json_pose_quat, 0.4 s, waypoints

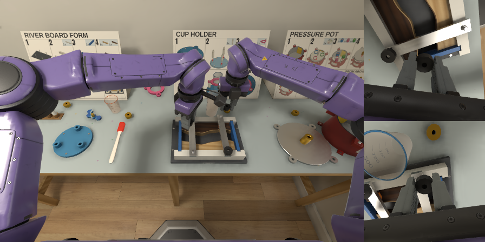R 550 -177 104, 0 0 -100, -4 -100 0, 28. L 464 -23 116, 0 0 -100, -86 51 0, 28. Base. Head 0 52. Camera 126 0 546, 62 0 -78, 0 -100 0
{"right": {"position": [0.550, -0.177, 0.104], "rotation": [0.002, 1.000, -0.019, 0.002], "gripper": 0.028}, "left": {"position": [0.464, -0.023, 0.116], "rotation": [0.000, -0.493, 0.870, -0.001], "gripper": 0.028}, "base": [0.000, 0.000, 0.000], "head": [-0.001, 0.900]}

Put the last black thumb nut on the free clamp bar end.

{"right": {"position": [0.538, -0.160, 0.086], "rotation": [0.002, 1.000, -0.011, -0.002], "gripper": 0.018}, "left": {"position": [0.387, -0.038, 0.105], "rotation": [-0.001, -0.603, 0.798, 0.001], "gripper": 0.000}}
